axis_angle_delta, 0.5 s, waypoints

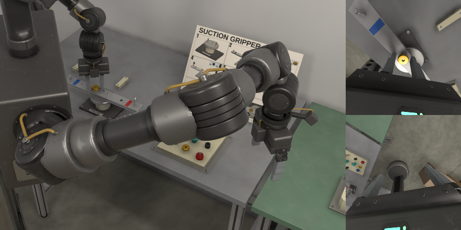R 573 -268 418, 0 0 -100, 0 -100 0, 110. L 255 506 91, -1 -1 -100, 100 -9 0, 38. Base. Camera 104 -1017 1311, 22 71 -67, 96 -26 3

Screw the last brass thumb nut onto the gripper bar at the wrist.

right position: 0.0 -0.1 0.0
left position: 5.3 -2.9 4.7; rotation: 0.03 -0.02 1.00 13.5
base: 0.0 0.0 0.0
